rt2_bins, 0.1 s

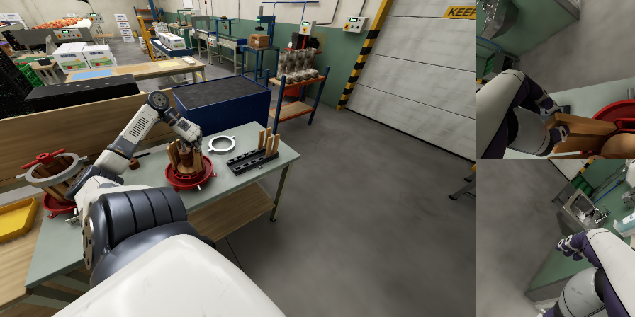R 491 -426 548, 0 0 -100, 100 0 0, 96, tips 15 -12 123, 21 106 124, 4 106 125, -13 107 122, -28 104 102. L 320 594 202, 23 8 -97, -36 93 0, 0, tips 16 -36 124, 17 -58 125, 7 -45 63, -10 -43 56, -22 -42 51. Head 50 43. Camera 104 63 649, 48 56 -68, 76 -65 0

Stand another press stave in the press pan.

0 128 128 128 128 128 128 0 128 128 128 128 128 128 128 128 128 128 128 128 128 128 128 128 128 127 128 128 128 255 128 128 128 128 128 128 128 128 128 128 128 128 128 128 128 128 128
